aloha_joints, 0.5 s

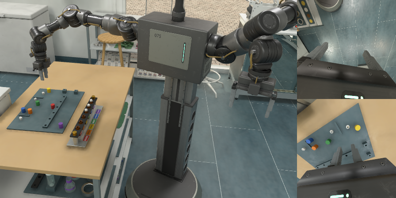R joints 53 96 -88 64 -59 18 -35, 203 -809 157, 0 0 -100, -99 -15 0, 29. L joints -21 137 25 110 -69 39 137, 435 436 481, 0 0 -100, 0 100 0, 110. Torso joints 851. Base. Camera 1307 474 990, -77 -37 -52, -46 89 4
[-0.358, 2.387, 0.444, 1.920, -1.212, 0.679, 2.383, 1.00, 0.919, 1.672, -1.531, 1.115, -1.034, 0.316, -0.617, 0.26, 0.851, 0.000, 0.000, 0.000]

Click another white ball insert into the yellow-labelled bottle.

[-0.357, 2.386, 0.443, 1.922, -1.213, 0.678, 2.383, 1.00, 0.877, 1.525, -1.510, 0.696, -1.106, 0.449, -0.868, 0.26, 0.852, 0.000, 0.000, 0.000]
